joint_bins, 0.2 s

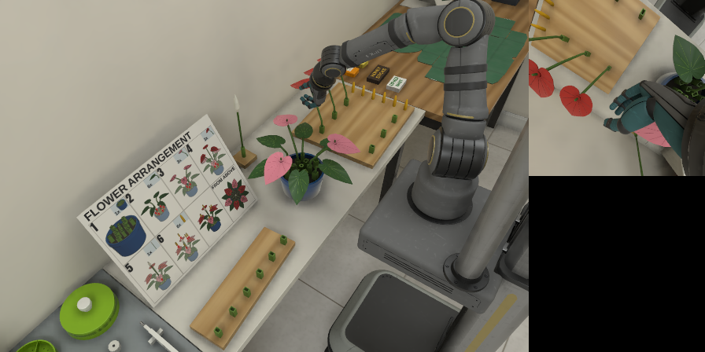R joints 66 28 62 115 122 -32 45, 532 -122 211, 89 -22 -41, -41 5 -91, 17, tips 12 25 105, 18 54 105, 3 54 105. Torso joints 575. Base. Camera -40 738 980, 45 -51 -74, -79 -60 -7

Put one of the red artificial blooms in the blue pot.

128 128 128 128 128 128 127 55 128 128 128 128 128 128 128 128 128 128 128 128 128
